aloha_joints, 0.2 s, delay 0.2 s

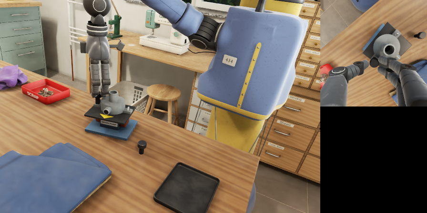R joints 130 41 -122 104 -81 28 90, 749 -294 941, 0 -1 -100, 55 84 -1, 24, tips 0 -24 177, 15 22 178, -15 22 178. Torso joints 459. Camera 1272 257 1285, -77 -45 -46, -55 83 11
[2.277, 0.711, -2.122, 1.807, -1.405, 0.482, 1.567, 0.15, 0.000, -0.024, 0.177, 0.015, 0.022, 0.178, -0.015, 0.022, 0.178, 0.459]

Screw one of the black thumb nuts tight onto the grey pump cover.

[2.288, 0.706, -2.154, 1.817, -1.374, 0.484, 1.577, 0.15, 0.000, -0.024, 0.177, 0.015, 0.022, 0.178, -0.015, 0.022, 0.178, 0.460]
